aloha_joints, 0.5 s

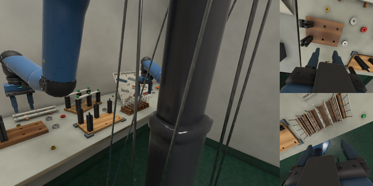R joints 10 -3 112 0 -109 -10, 406 -271 164, 0 0 -100, 0 -100 0, 94. L joints 27 10 95 0 -105 -12, 451 403 157, 0 -1 -100, 26 -97 1, 45. Torso joints 820. Base. Camera -306 280 439, 77 -56 -30, -57 -82 7
[0.471, 0.176, 1.657, 0.004, -1.838, -0.210, 0.47, 0.169, -0.053, 1.952, 0.000, -1.899, -0.169, 1.00, 0.820, 0.000, 0.000, 0.000]

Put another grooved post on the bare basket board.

[0.599, 0.417, 1.294, -0.001, -1.711, -0.338, 0.47, 0.170, -0.054, 1.953, 0.000, -1.899, -0.170, 1.00, 0.820, 0.000, 0.000, 0.000]
